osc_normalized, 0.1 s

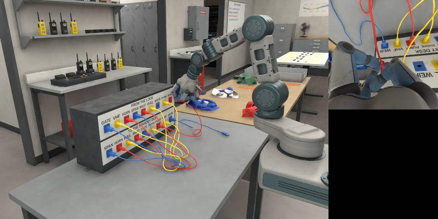R 656 -150 192, 50 -9 -86, 73 58 36, 21, tips 0 -25 127, -23 0 98, 0 15 155, -20 0 157. Base. Camera -8 963 571, 54 -78 -31, -83 -56 -2

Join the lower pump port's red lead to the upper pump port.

[0.032, 0.001, -0.003, 0.001, 0.002, -0.006, 0.93, 0.000, 0.000, 0.000, 0.000, 0.000, 0.000, 0.000, 0.000, 0.000, 0.000, 0.000, 0.000, 0.000, 0.000, 0.000]
